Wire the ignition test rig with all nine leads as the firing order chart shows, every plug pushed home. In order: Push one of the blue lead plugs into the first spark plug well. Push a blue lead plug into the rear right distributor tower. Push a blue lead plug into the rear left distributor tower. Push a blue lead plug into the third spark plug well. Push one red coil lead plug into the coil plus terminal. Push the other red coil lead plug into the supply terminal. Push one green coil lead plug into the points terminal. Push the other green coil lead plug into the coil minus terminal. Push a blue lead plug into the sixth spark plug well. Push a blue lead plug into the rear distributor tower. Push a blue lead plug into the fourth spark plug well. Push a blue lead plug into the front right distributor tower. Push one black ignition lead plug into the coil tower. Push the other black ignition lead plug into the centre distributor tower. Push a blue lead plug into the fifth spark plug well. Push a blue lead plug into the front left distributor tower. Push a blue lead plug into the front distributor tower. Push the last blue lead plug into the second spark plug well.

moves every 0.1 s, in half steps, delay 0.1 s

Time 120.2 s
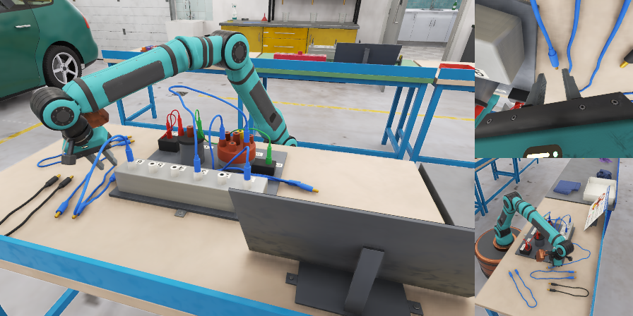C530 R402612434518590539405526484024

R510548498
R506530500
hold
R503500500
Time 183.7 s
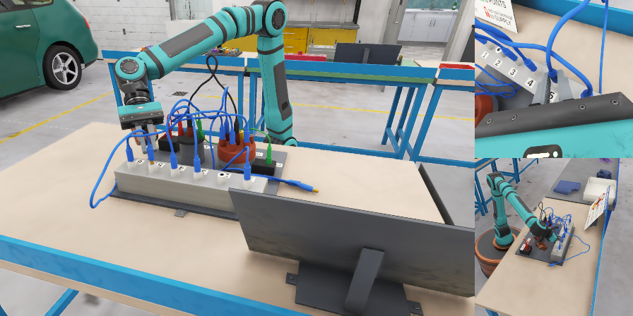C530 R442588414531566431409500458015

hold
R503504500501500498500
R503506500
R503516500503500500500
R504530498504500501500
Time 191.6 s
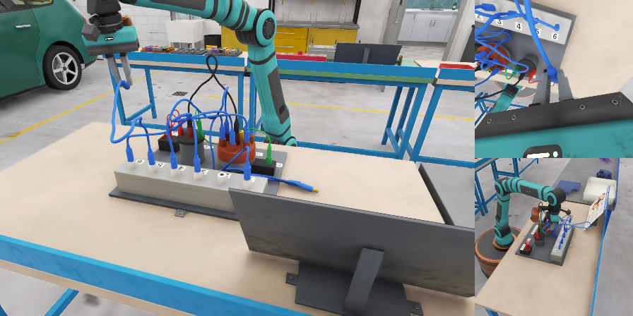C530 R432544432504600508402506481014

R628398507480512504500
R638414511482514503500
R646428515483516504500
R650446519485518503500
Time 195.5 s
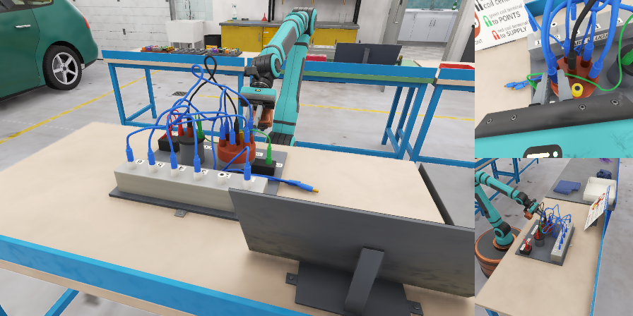C530 R508585450477556420404500528014

hold
R500504500501500498500
hold
hold
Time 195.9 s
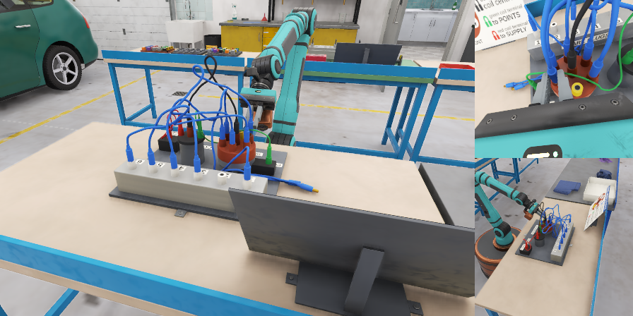C530 R508586450477555420404500528014

R500516500503500500500
R500530500504500498500
R501540498507500498500
R501540498507500498500
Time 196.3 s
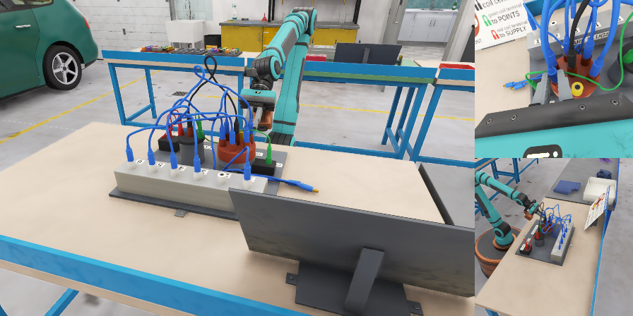C530 R508588450477555420404501528014

R501542498
R501532498
R501520498508498497500
R501508498505498497500
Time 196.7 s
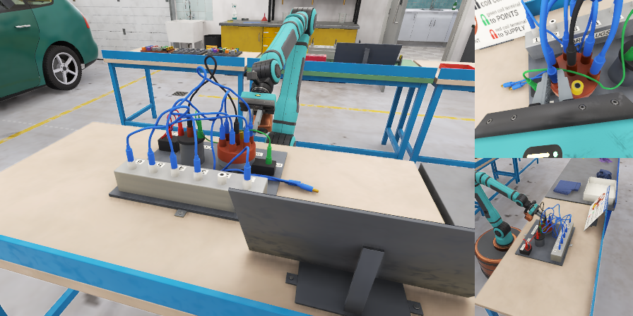C530 R508589450476554420404500529014

R503500500
R502496501
R502494501501500498500
hold
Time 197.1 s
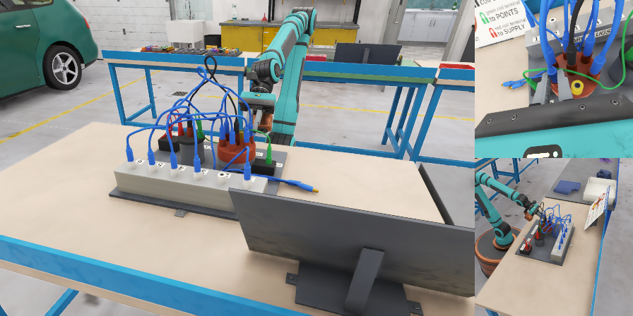C530 R508589450477556420404500528014

hold
hold
R503494500498500499510
R503494500498500499509
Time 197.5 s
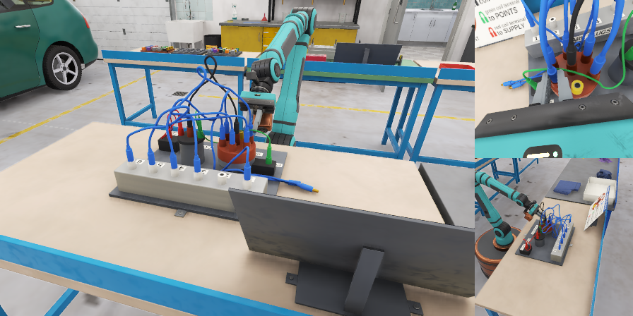C530 R508589450477556421404501528024

hold
hold
R504492511
R508480528
R514458554502500501500
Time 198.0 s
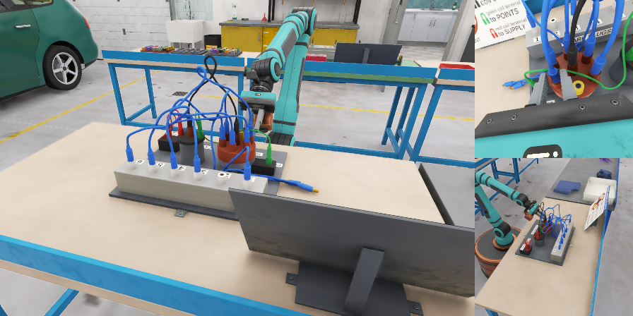C530 R508588451477556420404501528023

R522436582503498500500
R527412600510498498500
R529392604521498494500
R525378587535496490500
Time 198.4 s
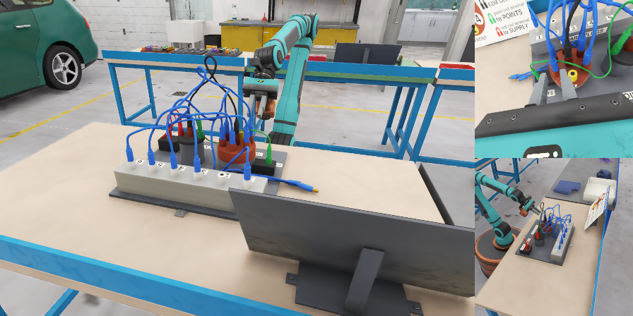C530 R512576465478559422404501527023

R516372561551492486500
R511382530561482487500
R507402501562466490500
R510430482554450496500
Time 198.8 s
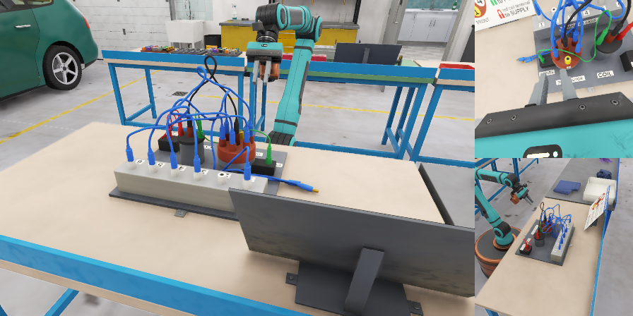C530 R516557476486578438403501523023

R514452472544438501500
R516470469536432504500
R516482466528430508500
R516492466522428508500
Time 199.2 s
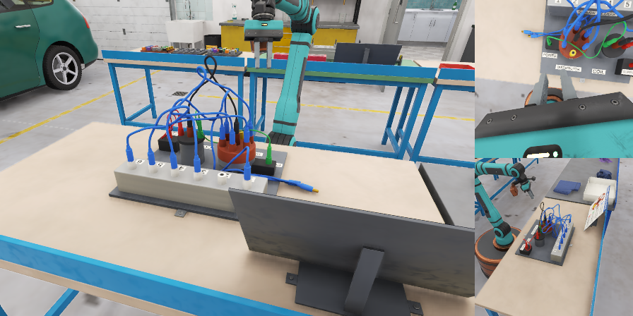C530 R518546471504593465401498484023

R516496466518426510500
R517500467514424512500
R519502466511426512500
R520502467510426513500
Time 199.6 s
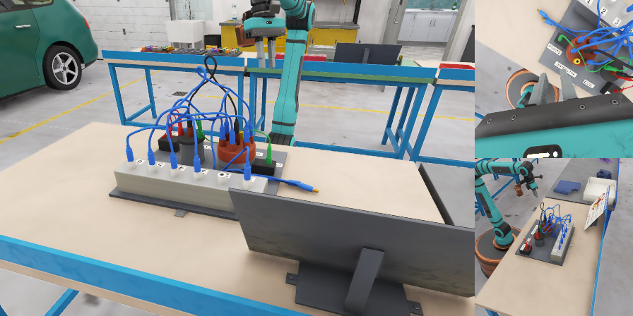C530 R521546465511597479419496441023

R519502466507426514500
R517502465505426515500
R520502464503426515500
R519502466501426517500
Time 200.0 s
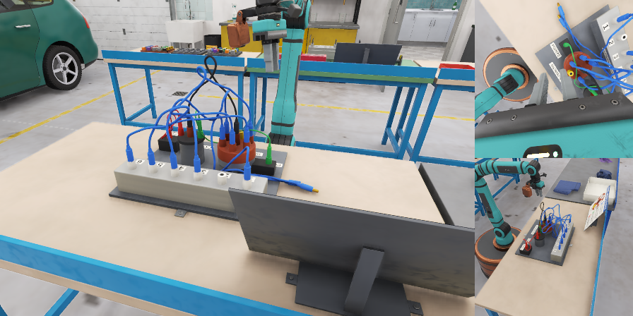C530 R524547459510599488454494411023

R520502464498426517500
R520502464497426516500
R520502464495426515500
R522502466494426513500
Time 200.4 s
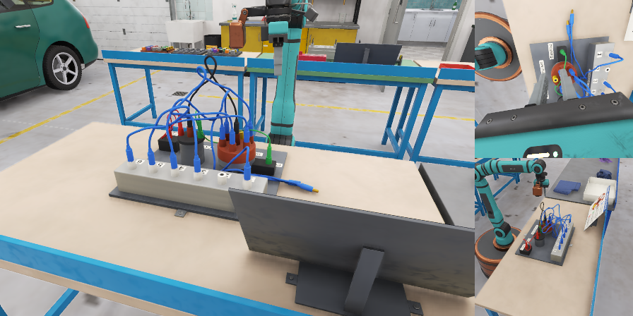C530 R527547452504600491499491400023

R522502466491426513500
R522502466490426512500
R522502466487426512500
R522502466488426511500
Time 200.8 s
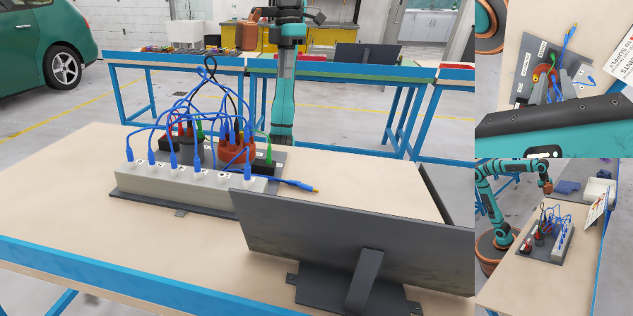C530 R531548445501599488545489411023

R522502466487426510500
R524502466485426508500
R524502466483426504500
R525500468483426504500
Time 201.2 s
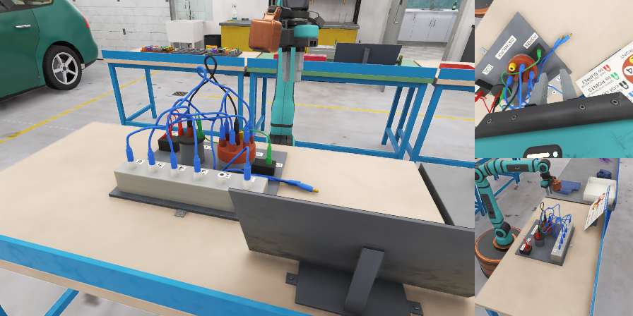C530 R535549439502598480580487442023

R523502467483426501500
R525502468483424501500
R525502468483424498500
R525502468484426497500
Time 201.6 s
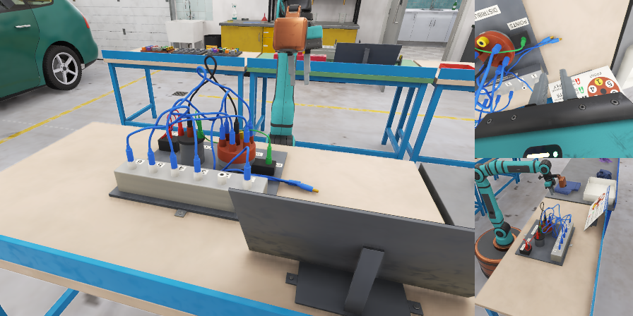C530 R539550432512596474598484485023

R523500470484426494500
R523502470485426493500
R525506471485424490500
R525514471488426490500
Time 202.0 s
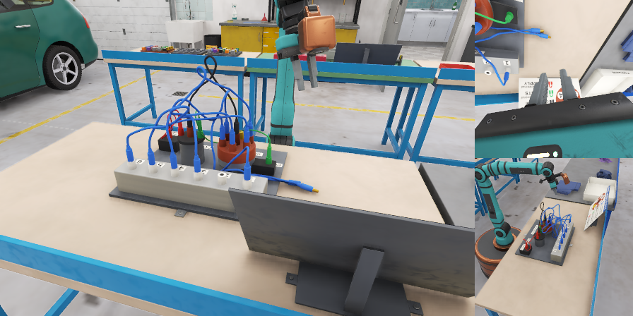C530 R543550427525593473595482526023

R523524473489426488500
R523542473489426488500
R522562474490426487500
R520592477493432486500
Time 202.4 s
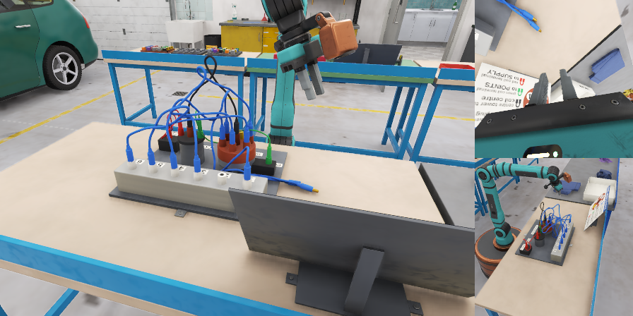C530 R547554422541589482572480567023

R516622482495442488500
R512646489497460492500
R507658495498478496500
R503656503
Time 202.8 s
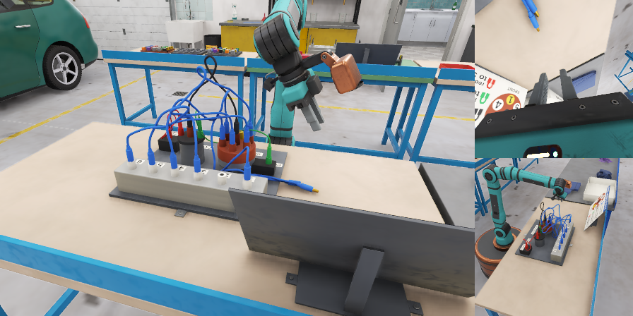C530 R550578418552585497539480590023

R500652503500498500500
R499630504
R497600503500500500500
R499562504
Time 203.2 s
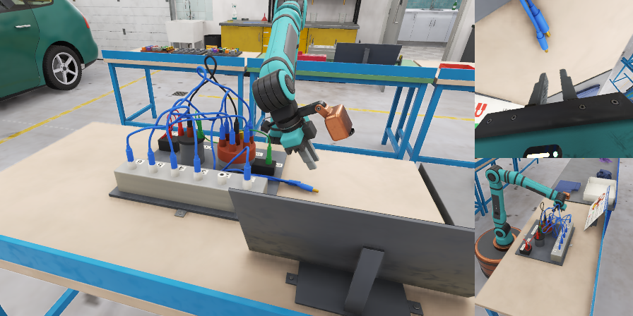C530 R550604418553585498537479590023

R500528503
hold
hold
hold
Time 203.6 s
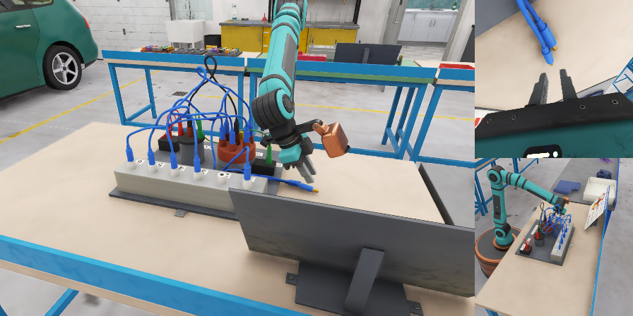C530 R550610418553585498537479590023

hold
hold
R499498502
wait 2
R500508503
R499522504
R499534507
R499540507
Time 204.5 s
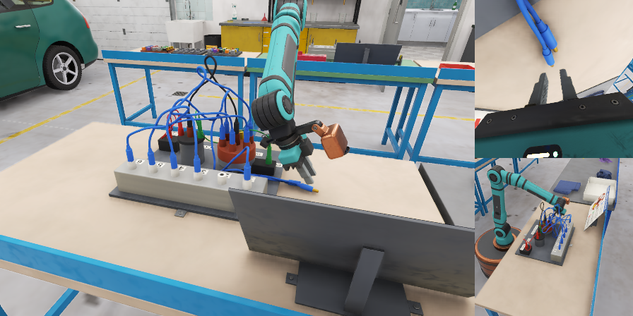C530 R550613418553585498537479590023

R498536509
R496530507
R498518506
hold
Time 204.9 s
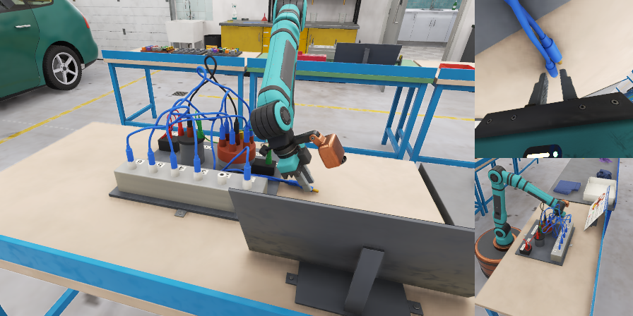C530 R550619419553585498537479590023

R499500502
hold
R499498502500500503477
hold
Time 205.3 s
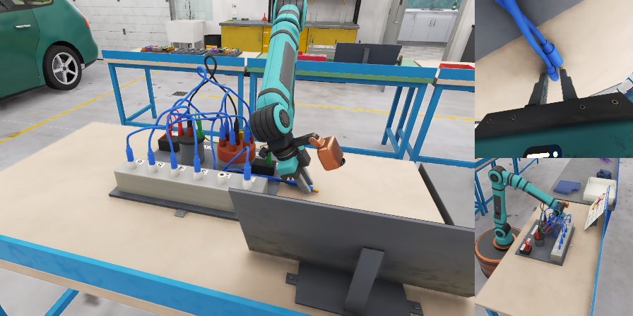C530 R550620419553585498537479590023

hold
hold
hold
hold
R498478499496502505500
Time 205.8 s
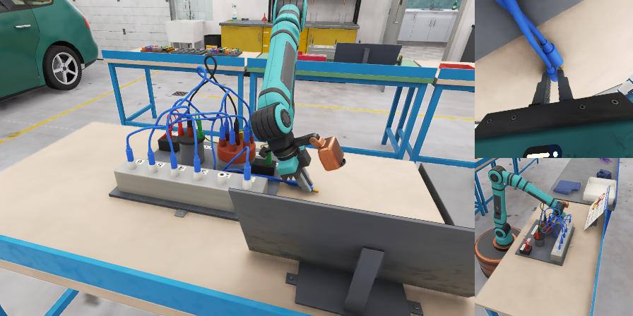C530 R550620419552586498538479590015

R494456495494504513500
R482428506497498531500
R470414522502490547500
R459408541507478559500
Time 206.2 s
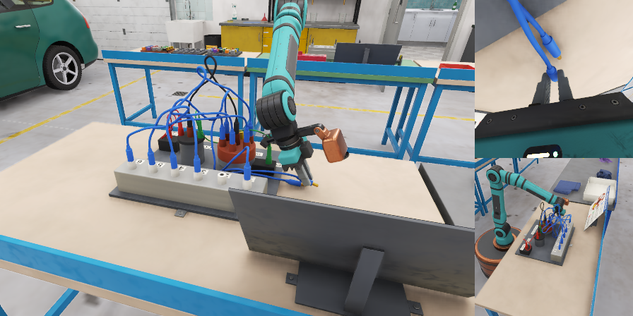C530 R547610420538592497539487591015

R453412552511472564500
R449420559512468569500
R448426561512466569500
R448430566509464569500
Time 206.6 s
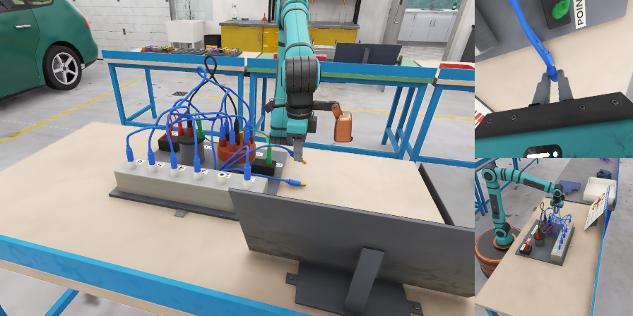C530 R539596429499600507526494596015

R448432566505462568500
R447434568501458567500
R446436569498456564500
R444438571494452559500
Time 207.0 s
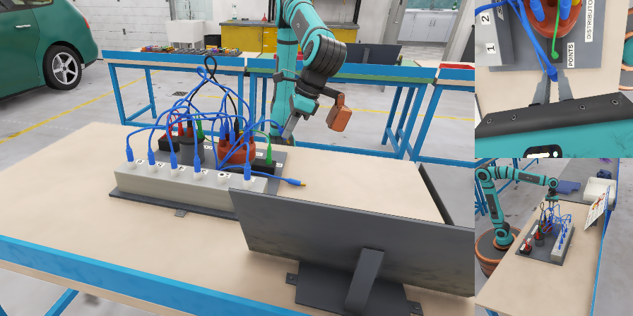C530 R529584441458591503503498600015

R443442572491448553500
R442448574488442548500
R442456574486436541500
R439468574487430531500
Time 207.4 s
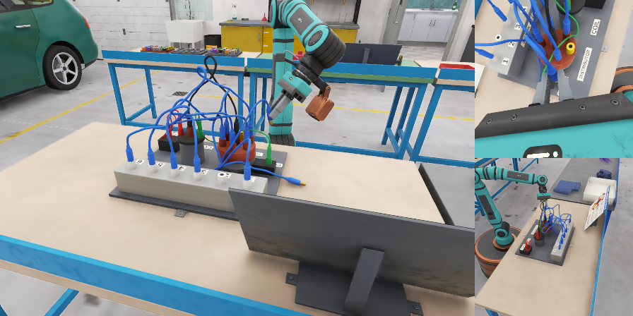C530 R521576452437576483474500597015

R435482566488430524500
R431510541490438518500
R426534513491450513500
R434550488493468508500
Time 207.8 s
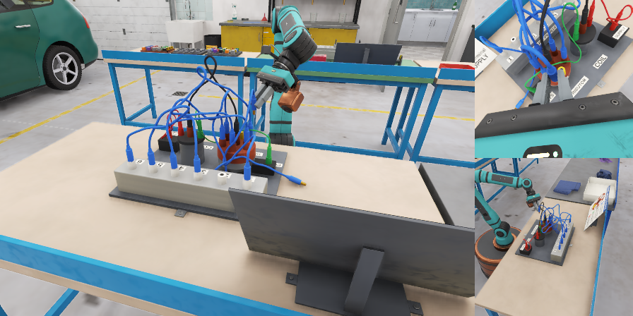C530 R507575461442564450435500576015

R447550478497484503500
R470536480
R484520488
hold
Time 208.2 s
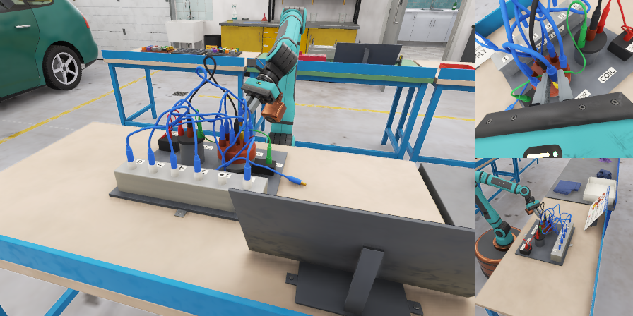C530 R500582458444563446430500571015

R499500502
hold
hold
hold
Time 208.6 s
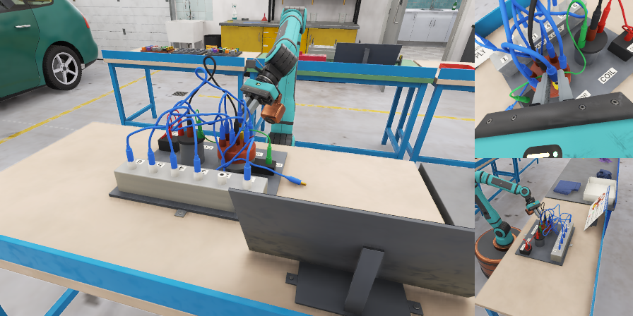C530 R500582458444563446430500571015

hold
hold
R502504501499500502500
R502510501497500503500
R502516501
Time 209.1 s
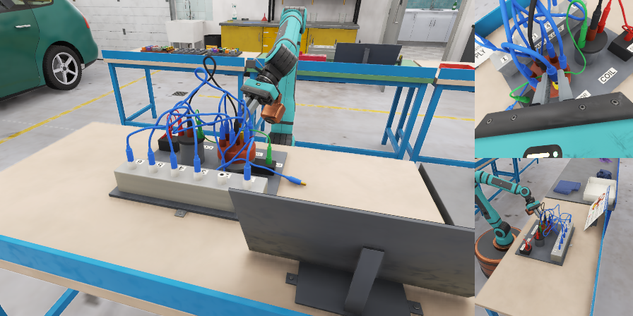C530 R500583458444563446430500571015

R500516500
R499518502
R499520502
R500514503
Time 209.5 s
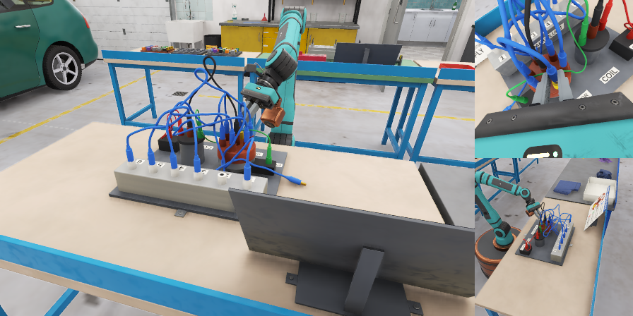C530 R500586458444562445430500571015

hold
hold
hold
hold
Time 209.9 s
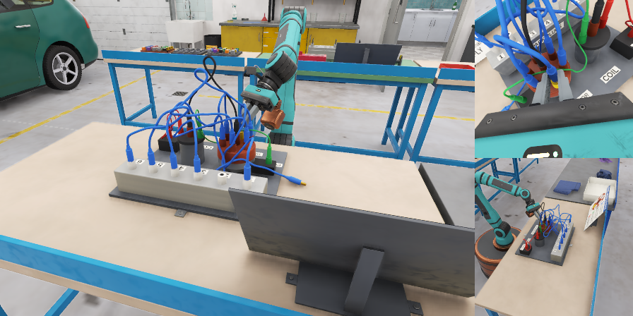C530 R500587458443561445430500571015

R500516500503500497500
R500528500
R498540499504500495500
R498542499507500495500
R498542499
